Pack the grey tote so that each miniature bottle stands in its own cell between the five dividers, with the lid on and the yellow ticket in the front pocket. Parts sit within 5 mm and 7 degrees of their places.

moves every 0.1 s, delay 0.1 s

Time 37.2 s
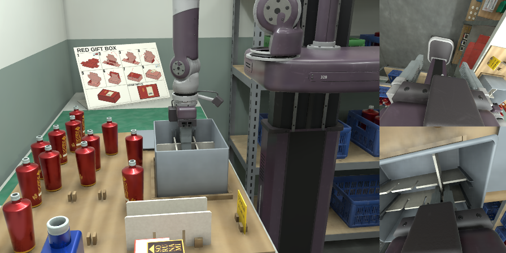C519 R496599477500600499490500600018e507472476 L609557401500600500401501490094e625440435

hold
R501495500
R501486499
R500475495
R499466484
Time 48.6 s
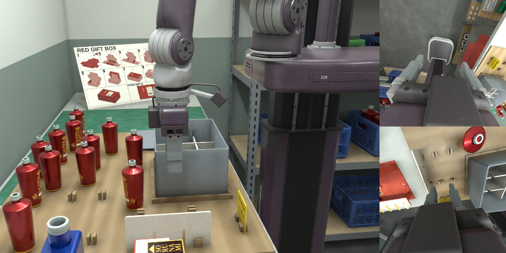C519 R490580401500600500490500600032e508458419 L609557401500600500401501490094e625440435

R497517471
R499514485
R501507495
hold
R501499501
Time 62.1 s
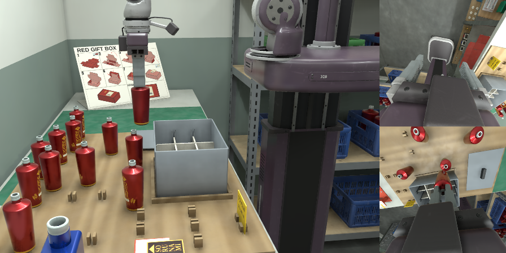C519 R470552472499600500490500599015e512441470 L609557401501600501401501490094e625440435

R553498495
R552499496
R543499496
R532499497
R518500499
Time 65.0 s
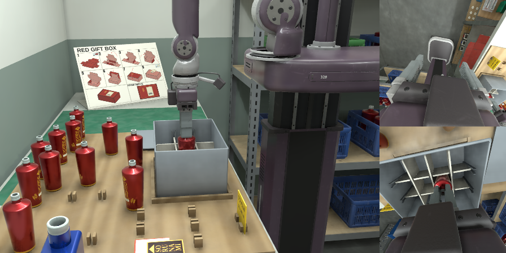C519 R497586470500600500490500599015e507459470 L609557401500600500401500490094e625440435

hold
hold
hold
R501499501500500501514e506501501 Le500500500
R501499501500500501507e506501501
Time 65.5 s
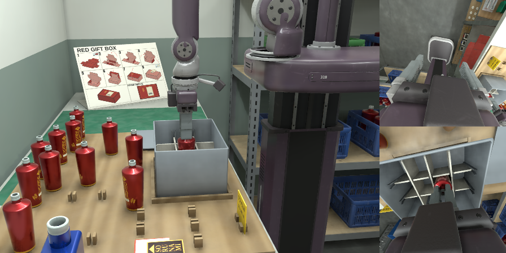C519 R496586470500600500490500599015e507460470 L609557401501600500401501490094e625440435

Re502501500
R501499500
R499494500
R496484499
R484479496
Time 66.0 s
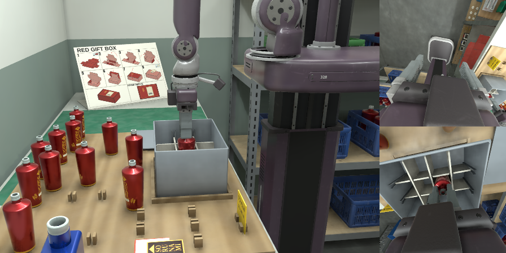C519 R496584470499600500490500599022e509459470 L609557401501600500401501490094e625440435

R467483492
R453489490500500499520
R447493488
R447496488
R448497488
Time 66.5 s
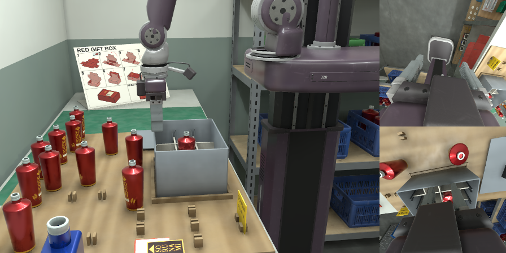C519 R475578465500600500490500599042e506457466 L609557401500600500401501490094e625440435

R449496488
R449497488
R448498488
R447499488
R453499490
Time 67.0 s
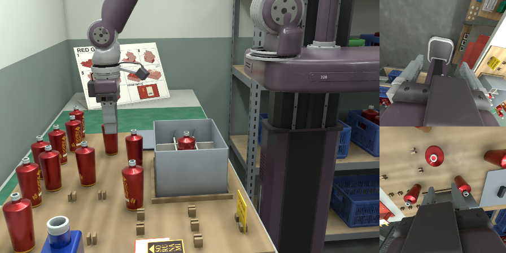C519 R447577458500600500490500599042e493465463 L609557401500600500401500490094e625440435

R463499492
R476499494
R490499498
hold
R501498501
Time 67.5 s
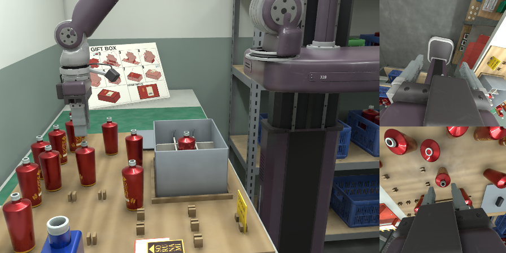C519 R433577454500600500490500599042e485474461 L609557401500600500401501490094e625440435

hold
hold
hold
hold
R501508500
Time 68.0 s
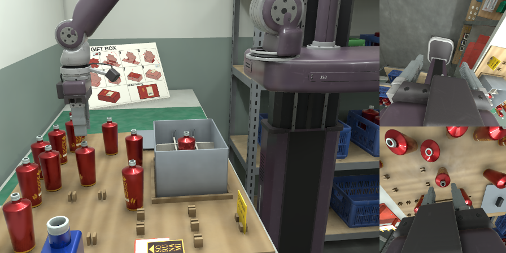C519 R433577454500600500490500599042e485473461 L609557401501600500401501490094e625440435

R501516500
R501520501
R500518501
R500514501500501501500
R501509500
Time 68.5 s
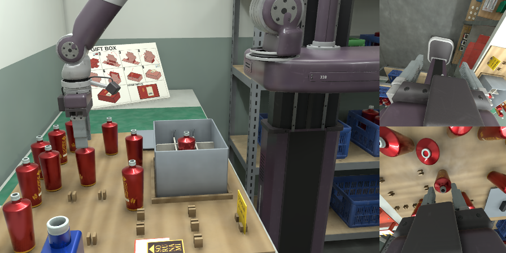C519 R432586455500600500490500600042e483480460 L609557401501600500401501490094e625440435

R502504500
hold
hold
R501499501499500500460
R501499501499500500460
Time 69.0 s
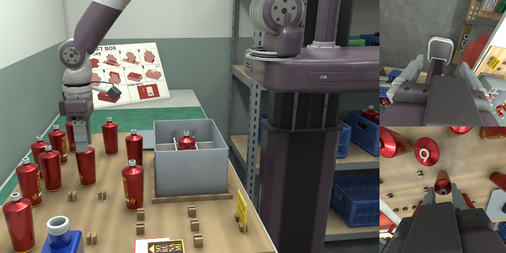C519 R433587454499600500491500600040e483481460 L609557401500600501401501490094e625440435

R501499501500500500460
hold
R501499500
R501498500
R501496500
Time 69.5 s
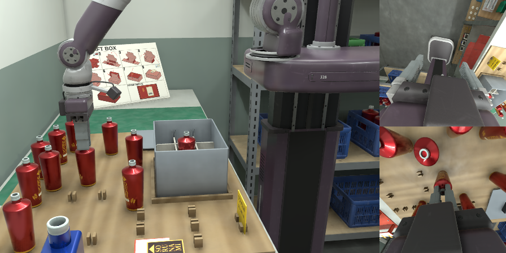C519 R433587454499600500491500600015e482481460 L609557401501600501401501490094e625440435

R502487501
R503476501
R506463501
R512454501
R519451501
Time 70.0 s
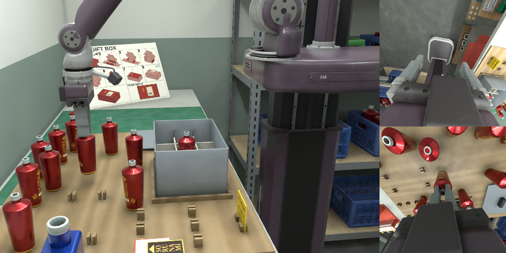C519 R435573455498600499491500600015e488469461 L609557401501600501401501490094e625440435

R526455501
R533461501
R540467501
R546475501
R549482501
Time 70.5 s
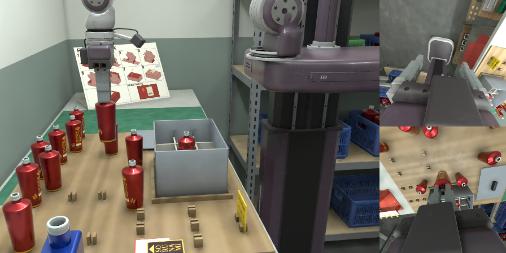C519 R453554455498600499490500600015e505450462 L609557401501600501401501490094e625440435

R551488502
R552493502
R552496501
R553498501e530484502 Le500500500
R553499502e526481501 Le500500500
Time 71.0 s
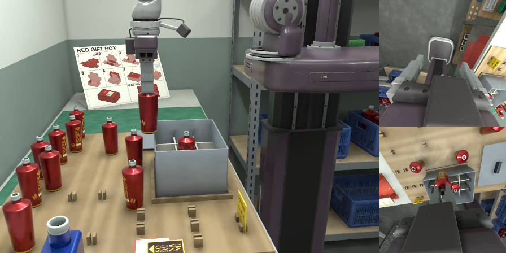C519 R477551455498600500490500600015e521442463 L609557401501600501401501490094e625440435

R551499502e522482501 Le500500500
R542499501e518487501
R532499501e512490501 Le499499500
R518499501
hold
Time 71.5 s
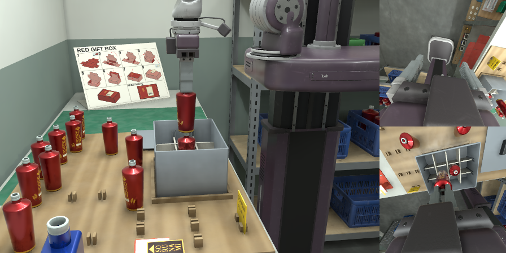C519 R498551456499600500491500600015e532434464 L609557401501600501401501490094e625440434

hold
hold
hold
hold
R501509500
R501522500
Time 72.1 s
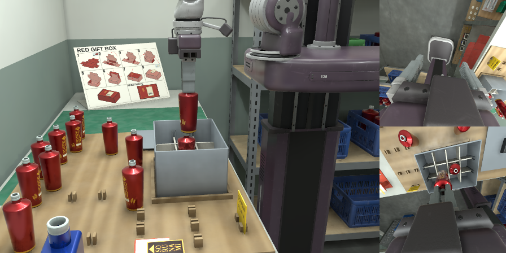C519 R498551456499600500491500600015e533434464 L609557401501600500401501490094e625440435

R500534500
R500541500
R501545501
R502544501
R502538500e479535496 Le500500501
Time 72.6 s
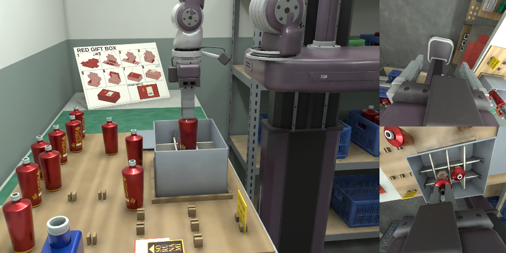C519 R498570456500600500491500600015e515445460 L609557401500600500401500490094e625440435

R502531500e494531499 Le499501501
R502522501e500523501 Le500501500
R502513501e501515501 Le500500500
R501506501
hold
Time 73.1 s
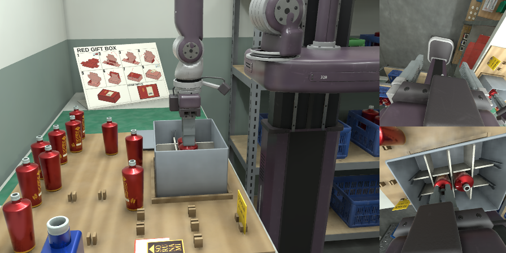C519 R498586456499600500491500600015e509459458 L609557401500600500401500490094e625440435

hold
hold
hold
R501499500500500500515
R501499500500500500507e505501501 Le500500500
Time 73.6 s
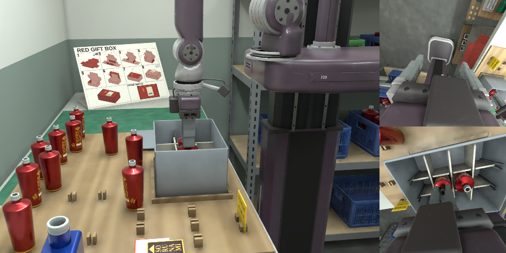C519 R498586456499600500491500600015e509460459 L609557401500600501401501490094e625440435

Re505501502
hold
R499494501e500495501
R496484500e502486502 Le499498499
R484478499499499501500e502482502 Le500499500
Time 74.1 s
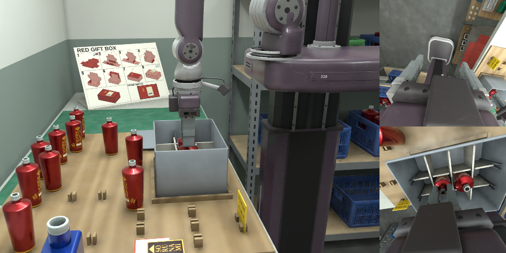C519 R497583456499600500491500600022e511457459 L609557401501600500401501490094e625440434

R468479498499499502500e499488503
R454484497500500503520
R449491496500500503500
R447496496500499503500
R448498496499499503500
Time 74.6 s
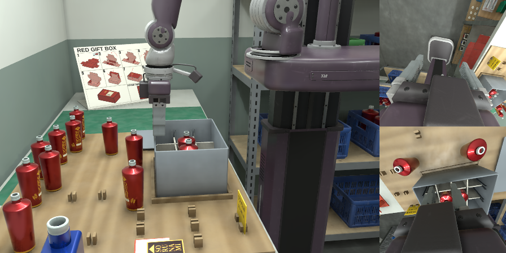C519 R477577454496600499490501599042e508455460 L609557401500600500401500490094e625440434

R448498496499500504500
R448498496500500504500
R448499496500499504500
R448499496500499504500
R447499496499500504500
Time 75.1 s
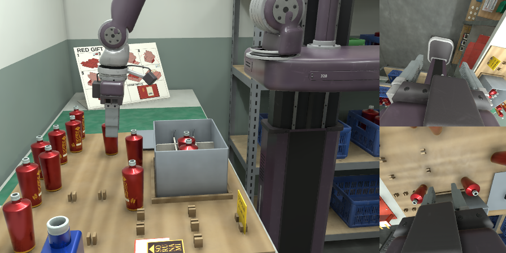C519 R446576451490600498488501599042e494464459 L609557401500600500401500490094e625440434

R447499496499500504500
R447499496500499505500
R447498496500499505500
R453498496499500504500
R463499497499500503500
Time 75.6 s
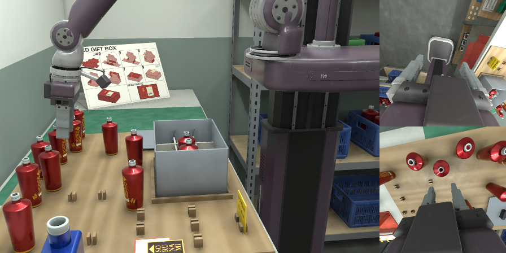C519 R421576449485599498487500599042e484474458 L609557401500600500401500490094e625440434

R477499498500500503500
R490499499
hold
hold
hold
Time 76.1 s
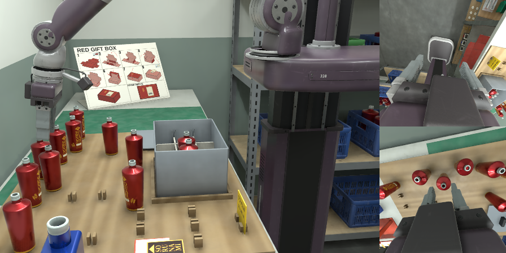C519 R412576448483598498488500599042e480481458 L609557401500600500401500490094e625440434

hold
hold
hold
R501507501
R501515501
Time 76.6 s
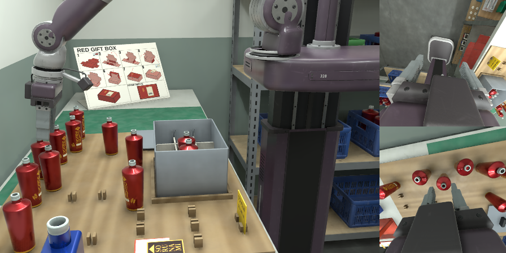C519 R412577448482598497488500599042e480482458 L609557401500600500401501490094e625440434

R501520501
R501519500
R501514500
R502508501
R502504501
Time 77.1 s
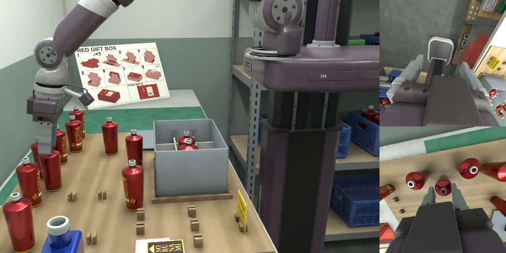C519 R412586448483598498488500599042e478488458 L609557401501600500401501490094e625440434

hold
hold
R500498500500499500460
R501498500500499500460
R501499501500500500469
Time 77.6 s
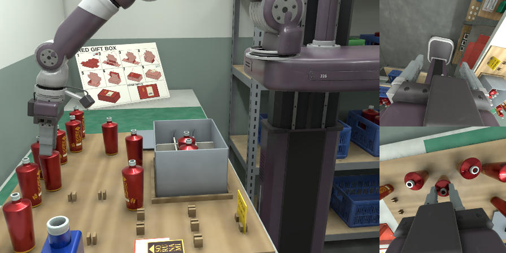C519 R412587448483598497487500599015e478489458 L609557401501600500401501490094e625440434

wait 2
R501498501
R501496501
R502486500
R505475501
R512463502
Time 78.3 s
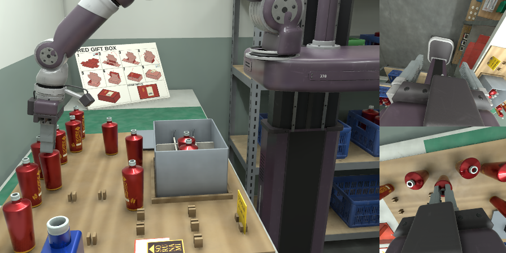C519 R412585448482598497487500599014e478487458 L609557401501600501401501490094e625440434

R519455502
R528455503
R536461504
R542467504500499499500
R546473504
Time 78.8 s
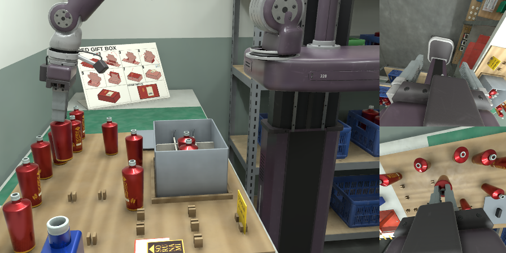C519 R425563449481598497487500599014e493462459 L609557401501600501401501490094e625440434

R549478504500499499500
R551482505
R552486505500499499500
R553489505
R553492505500499498500
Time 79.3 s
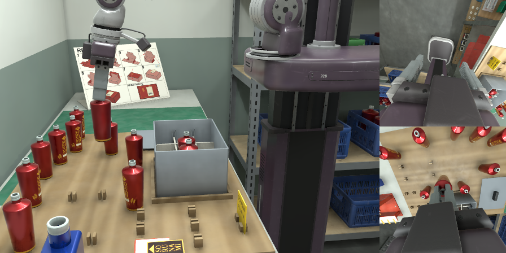C519 R448554451481598497485500599014e508448461 L609557401501600501401501490094e625440434

R553494505500498498500
R554495505500498499500
R553496505e530482504 Le500500501
R544498504500499499500e519484502 Le500500502
R532499503e513490502
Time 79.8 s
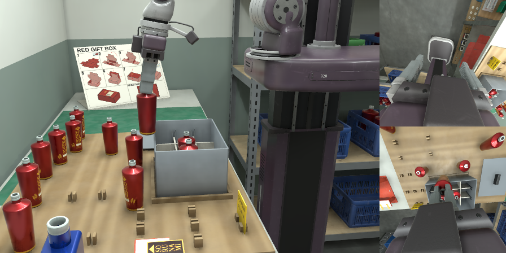C519 R476551454481598497483500599014e527439463 L609557401501600501401501490094e625440434

R517499502500499499500e507496501
R507499501e501497500 Le500499500
hold
hold
hold
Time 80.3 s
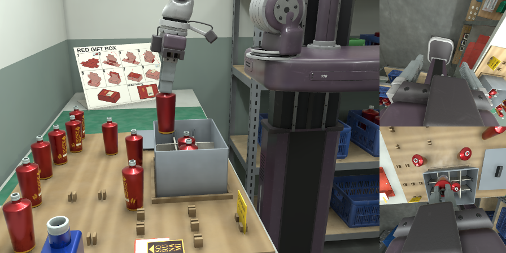C519 R484551454483598496482500598014e531436464 L609557401501600500401501490094e625440434

hold
R501509501
R500522501
R500534501
R501541500
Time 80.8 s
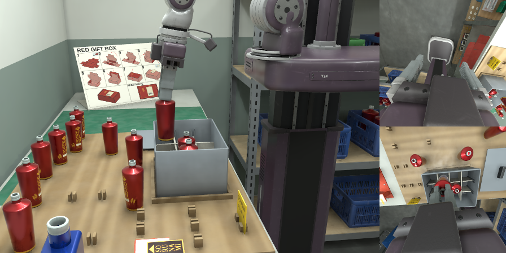C519 R484557454483598496482500598014e526438463 L609557401500600500401500490094e625440434

R502545500e474535495 Le500500501
R502544500e490542498 Le501501501
R503538501e499540500 Le500501501
R503530501e502532501 Le501500500
R502522500e501524501 Le499500500
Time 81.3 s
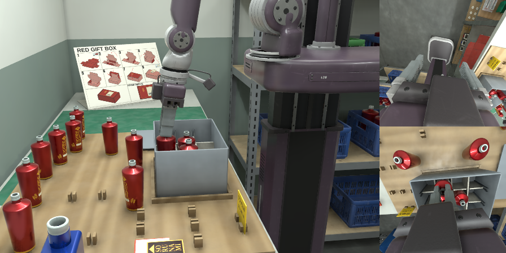C519 R484582454483598497482500598014e515459461 L609557401500600500401500490094e625440435

R501514500e501516501 Le499500500
R501506501e501508501
R501501501e501502501
Re500500501
hold
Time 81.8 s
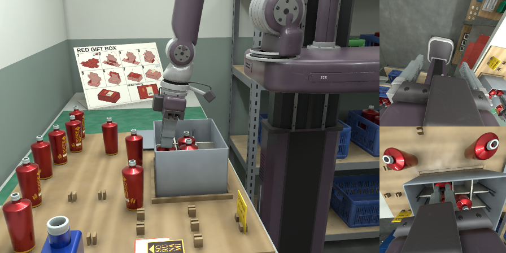C519 R484586454482598497482500598014e516463461 L609557401501600500401501490094e625440435

hold
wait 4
R500499500
hold
hold
R501499501
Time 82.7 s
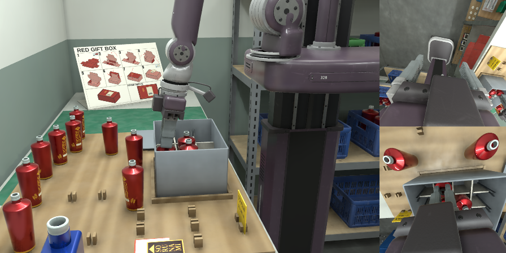C519 R484586454483598497482500598014e516463461 L609557401500600500401501490094e625440435

R501499501499500500515e509503502 Le500500500
R501499501499500500507e508503502
Re503501501
Re499500500
R500498500e501499499
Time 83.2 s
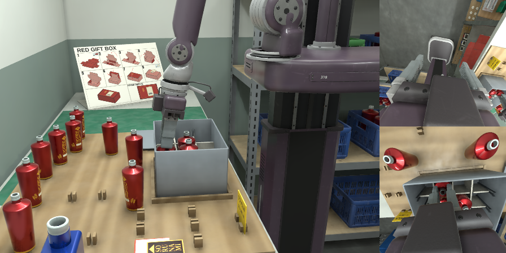C519 R484586454483598496482501598021e518464461 L609557401500600501401501490094e625440435

R501488501e500489499 Le501500500
R499479500e497480499 Le501500500
R483478495500499500500e491483497
R466482489500498501521
R455489486
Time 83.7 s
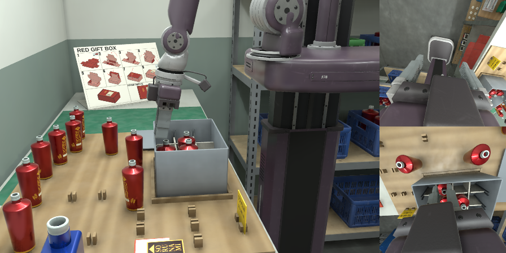C519 R479578453482598496481501598023e517458461 L609557401500600501401500490094e625440435

R452495485500498501500
R452497485500498502500
R452497485
R453497485499499502500
R452498485499499502500
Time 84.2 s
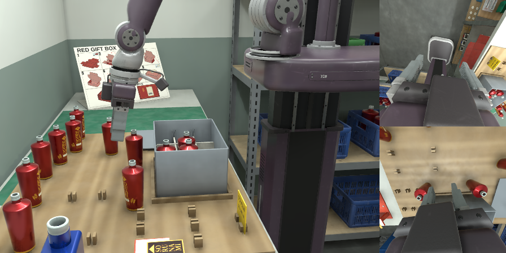C519 R453576444481598495478500598042e505462457 L609557401500600500401500490094e625440434

R451499485499499503500
R451499484
R452498484499499502500
R451498485499499502500
R452498485499499503500
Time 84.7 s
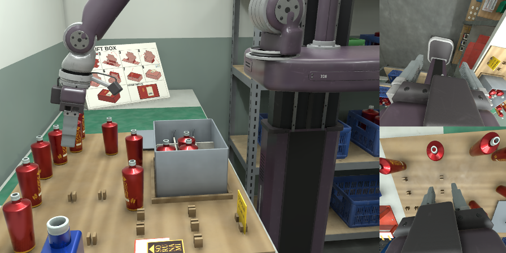C519 R427576436479598494476501597042e492473453 L609557401500600500401500490094e625440434

R453498485
R461498488
R471498491500500502500
R485498495
R496498499
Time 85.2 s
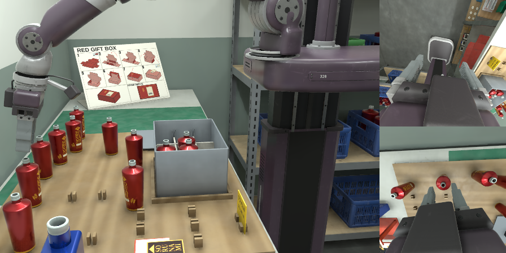C519 R407576429478597494476500597042e481488449 L609557401500600500401501490094e625440434

hold
hold
hold
hold
R501507501
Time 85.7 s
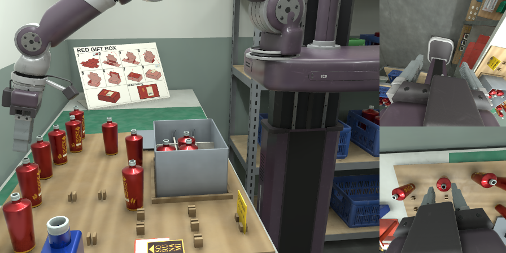C519 R406576429477597494476500597042e480489449 L609557401501600501401501490094e625440434

R501515501
R501520501
R501519501
R501514501
R502508501
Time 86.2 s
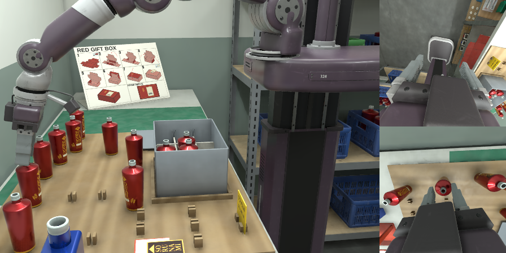C519 R406585429477597494476500597042e479495449 L609557401500600501401501490094e625440434

R502503501
hold
hold
R501499500499500501460
R501499500499500501460
R501499501500500500465
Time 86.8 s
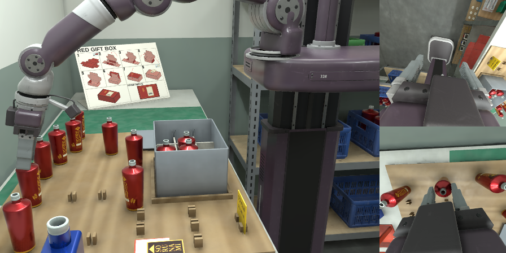C519 R406586429476597493476501597035e479496449 L609557401500600501401501490094e625440434

hold
R501498501
hold
R502491501
R504478501
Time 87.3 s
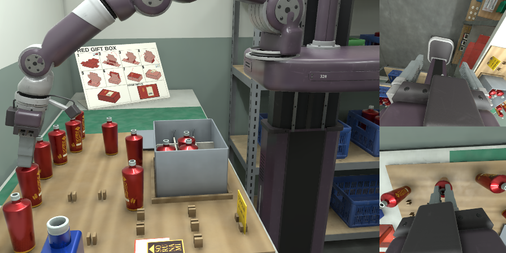C519 R406586429476597493476501597014e479496449 L609557401501600501401501490094e625440434

R510465502
R518455504500499500500
R529453505
R538457506500499499500
R545465507500499499500
